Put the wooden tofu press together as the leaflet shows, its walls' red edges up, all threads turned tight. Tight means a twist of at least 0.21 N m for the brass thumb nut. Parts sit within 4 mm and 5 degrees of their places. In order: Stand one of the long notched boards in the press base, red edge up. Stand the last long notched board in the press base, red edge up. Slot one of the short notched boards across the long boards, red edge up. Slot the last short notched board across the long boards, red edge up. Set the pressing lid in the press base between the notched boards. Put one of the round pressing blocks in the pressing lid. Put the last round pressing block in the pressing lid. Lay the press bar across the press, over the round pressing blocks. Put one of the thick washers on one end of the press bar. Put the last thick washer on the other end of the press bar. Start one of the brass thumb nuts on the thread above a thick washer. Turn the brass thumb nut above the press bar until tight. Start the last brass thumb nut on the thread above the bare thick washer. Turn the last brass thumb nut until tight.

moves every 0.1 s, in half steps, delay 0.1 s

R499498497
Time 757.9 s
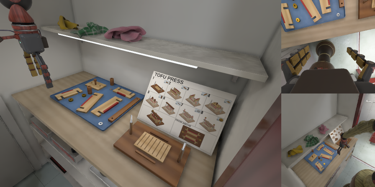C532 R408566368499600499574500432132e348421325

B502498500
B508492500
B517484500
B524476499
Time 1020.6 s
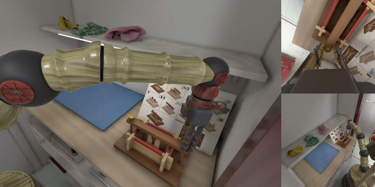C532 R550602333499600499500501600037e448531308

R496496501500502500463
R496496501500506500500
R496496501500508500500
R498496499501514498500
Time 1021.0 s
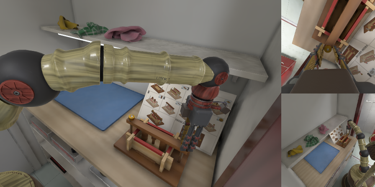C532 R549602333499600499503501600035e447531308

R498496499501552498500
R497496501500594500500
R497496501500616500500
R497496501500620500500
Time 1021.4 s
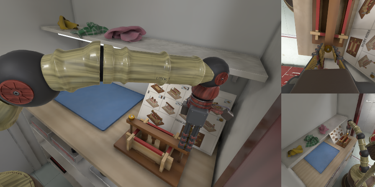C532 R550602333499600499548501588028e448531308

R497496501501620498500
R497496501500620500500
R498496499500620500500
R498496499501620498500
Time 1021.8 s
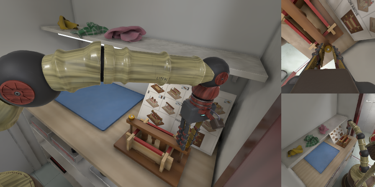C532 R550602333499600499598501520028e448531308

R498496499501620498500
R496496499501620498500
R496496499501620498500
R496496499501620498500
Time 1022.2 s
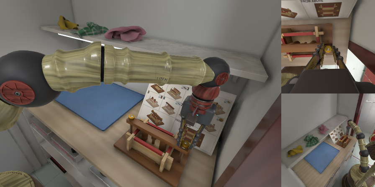C532 R550602333499600499578500437028e448531308

R496496499500620500500
R496496499500620500500
R496496499500620500500
R496496501501620498500
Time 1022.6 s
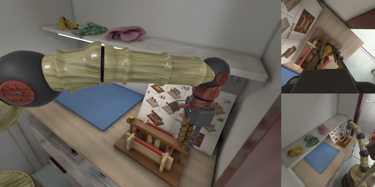C532 R550602333499600499491499400028e448531308

R496496501501620498500
R496496501500620500500
R496496501500620500500
R496496501500620500500
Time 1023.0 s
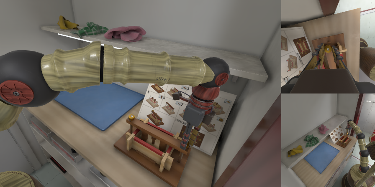C532 R550602332499600499425499434028e448531308

R496496501500620500500
R496496501501620498500
R496496501501620498500
R495496503501620498500
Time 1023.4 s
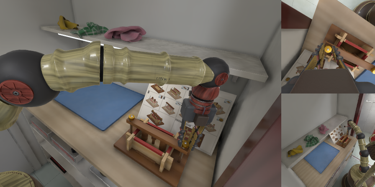C532 R550602332499600499401500516028e447531308

R495496503501620498500
R495496503501612498500
R496496501500578500500
R496496501500540500500
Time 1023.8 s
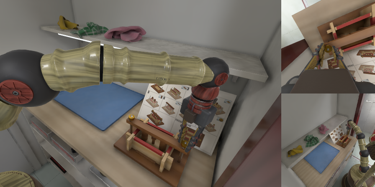C532 R550602333499600499444500583028e447531308

R496496501500516500500
hold
hold
R496496501500496500510
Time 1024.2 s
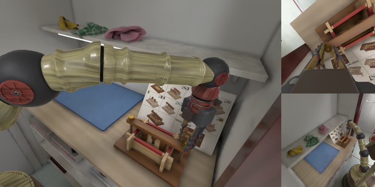C532 R550602333499600499454500589028e447531308

R496496501500494500509
R496496501500492500500
R496496501500484500500
R498496499500446500500
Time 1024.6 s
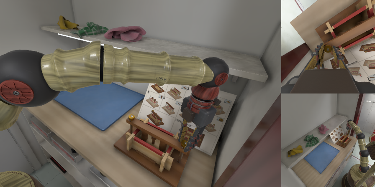C532 R549602333499600499450500587033e447531308

R499496497500404500500
R499498497500382500500
R496496499500380500500
R496496499500380500500
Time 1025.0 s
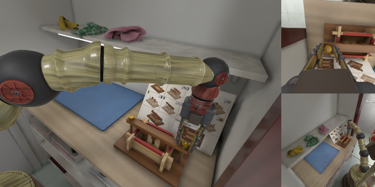C532 R550602333499600499406500535037e448531308

R498496499500378500500
R498496499500378500500
R498496499500378500500
R498496499500380500500
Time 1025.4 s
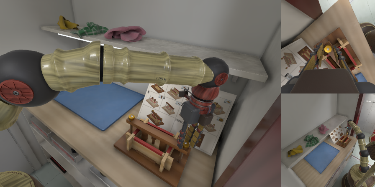C532 R550602333500600499413499450037e447531308

R498496499500380500500
R497496501500378500500
R497496501500378500500
R497496501500378500500
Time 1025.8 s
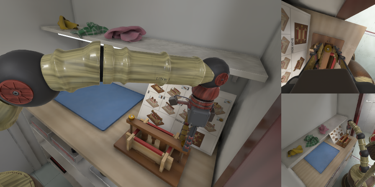C532 R550602333500600500484500401037e447531308

R497496501500380500500
R496496501500380500500
R496496501498378499500
R496496501498378499500
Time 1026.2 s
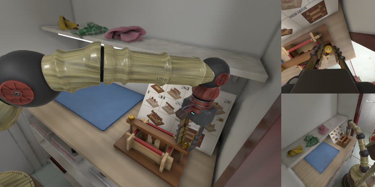C532 R550602333499600500566500425037e448531308

R496496501500378500500
R496498501500380500500
R496496499500380500500
R496496501500378500500
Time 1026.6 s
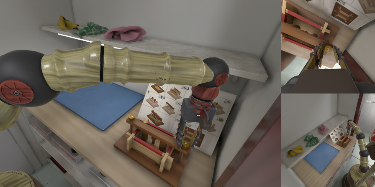C532 R550602333499600500600501503037e447531308

R496496499500378500500
R496498499500378500500
R496496499500380500500
R496496501500380500500
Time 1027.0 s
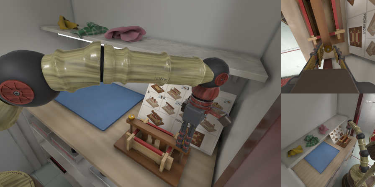C532 R550602333499600500561501579037e448531308

R496496501500386500500
R496496499500428500500
R496496499501472498500
hold
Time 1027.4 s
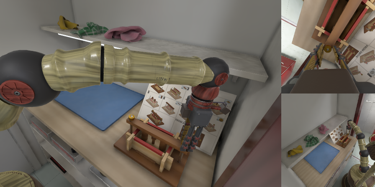C532 R550602333499600499501501600037e448531308

hold
R498496499500504500463
R498496499500506500500
R498496499500508500500
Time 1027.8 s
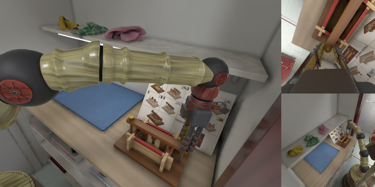C532 R550602333499600500501500600037e447530308

R496496501500516500500
R496496501500554500500
R497496501500594500500
R498496499500614500500
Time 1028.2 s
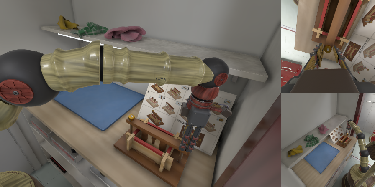C532 R550602333499600500539501592034e447531308

R498496499500618500500
R497496501500620500500
R497496501500620500500
R497496501500620500500
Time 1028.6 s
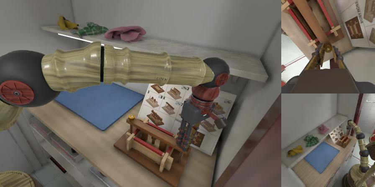C532 R550602333499600500595501530028e448531308

R497496501500620500500
R497496501500620500500
R498496499500620500500
R496496499500620500500
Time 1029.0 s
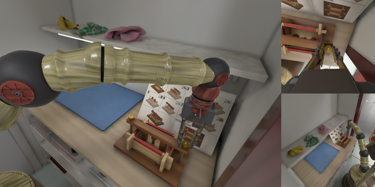C532 R550602333499600500584500446028e448531308

R496496499501620498500
R496496499501620498500
R496496499500620500500
R496496501500620500500
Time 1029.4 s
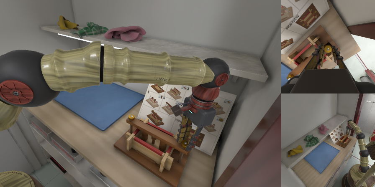C532 R550602333500600500524500403028e447531308

R496496501500620500500
R496496501500620500500
R496496501500620500500
R496496501500620500500
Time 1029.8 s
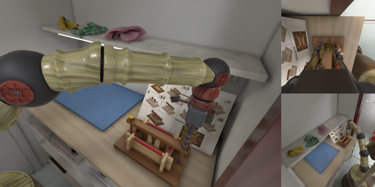C532 R550602332499600499441499419028e448531308

R496496501500620500500
R496496501500620500500
R496496501500620500500
R496496501500620500500
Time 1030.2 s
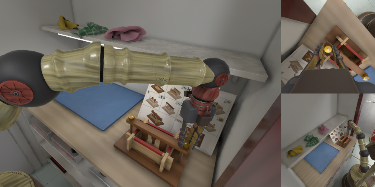C532 R550602332499600499400499494028e448531308

R496496501500622500500
R496496501500622500500
R495496503500614500500
R496496501500578500500
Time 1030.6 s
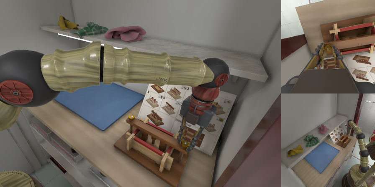C532 R550602333499600500439500579028e447531308

R496496501500540500500
R496496501500516500500
hold
hold
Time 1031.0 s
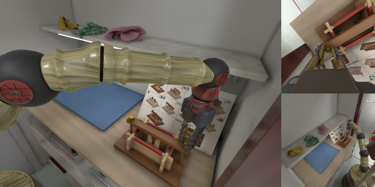C532 R550602333499600500454500589028e447531308

R496496501500496500510
R496496501500494500509
R496496501500492500500
R496496501500484500500
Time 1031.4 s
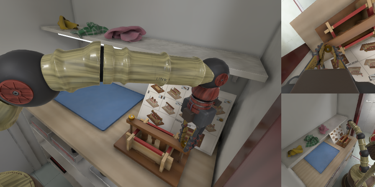C532 R550602333499600500452500588028e447531308

R496496499500446500500
R499496497500404500500
R499496497500382500500
R498498499500378500500
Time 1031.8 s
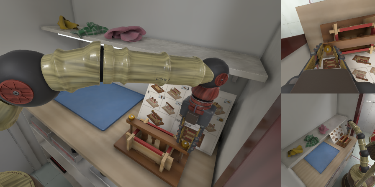C532 R550602333499600499411499546037e448531308

R496496499500378500500
R498496499500380500500
R498496499500380500500
R498498499500378500500
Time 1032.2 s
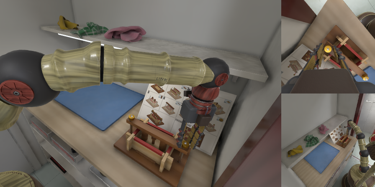C532 R550602333499600499408499461037e448531308

R498496499500378500500
R497496501500378500500
R497496501500378500500
R497496501500378500500
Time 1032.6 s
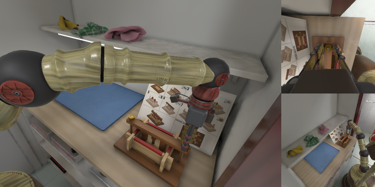C532 R550602333499600499462499407037e448531308

R498496499500380500500
R496496501500380500500
R496496501500378500500
R496496501500378500500
